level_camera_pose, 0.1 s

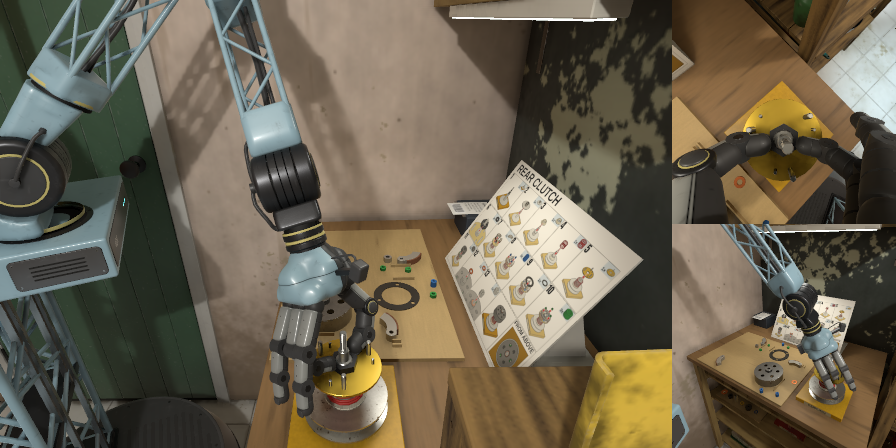R -6 449 435, 26 90 -34, -74 -5 -68, 29, tips 0 -28 157, 30 95 176, 0 25 159, -30 94 176. Camera 570, -2 46 89, 100 4 0
R499612359526590466426495432029t500500500i500500500m500500500r500500500

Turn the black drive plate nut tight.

R499613359528590468432495427031t500499500
